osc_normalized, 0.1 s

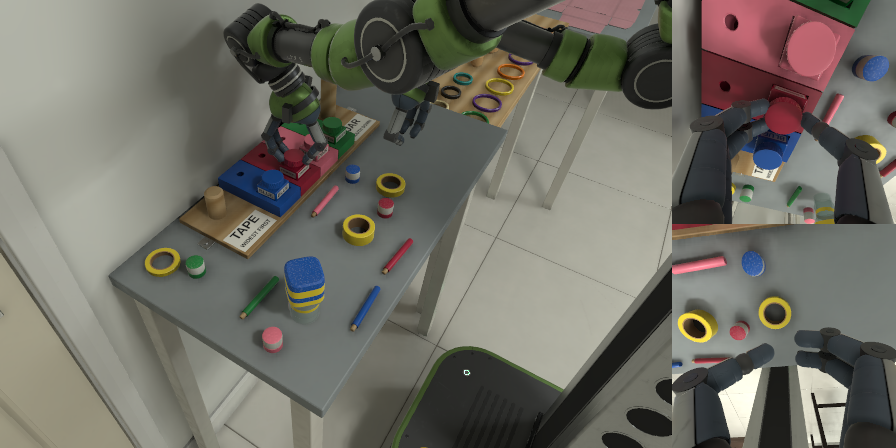R 424 -78 112, 1 0 -100, 0 -100 0, 19, tips 0 -18 128, 12 18 129, -12 18 129. L 593 37 76, 4 0 -100, -97 -24 -4, 31, tips 0 25 144, 12 -23 146, -12 -22 146. Base. Camera 135 650 689, 35 -60 -72, -84 -53 3

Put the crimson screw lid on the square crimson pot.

[0.000, 0.000, 0.000, 0.000, 0.000, 0.000, 0.70, 0.000, -0.016, 0.010, 0.000, 0.006, 0.008, 0.000, 0.006, 0.008, 0.000, 0.001, -0.002, 0.002, 0.008, -0.310, 0.75, 0.000, 0.000, 0.000, 0.000, 0.000, 0.000, 0.000, 0.000, 0.000, 0.000, 0.000, 0.000]
